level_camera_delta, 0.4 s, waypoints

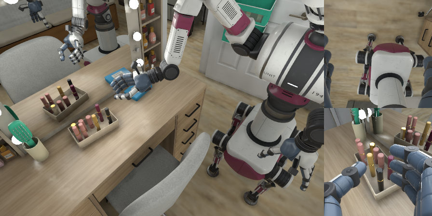R -186 576 615, -92 32 -23, -25 -1 97, 32, tips 0 -26 145, 23 25 147, 0 24 147, -23 24 147. L 409 649 315, 0 100 0, -75 0 66, 126, tips 0 76 145, 23 -74 147, 0 -74 147, -23 -74 147. Camera 778, 0 74 67, 100 0 0

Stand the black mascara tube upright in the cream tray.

done
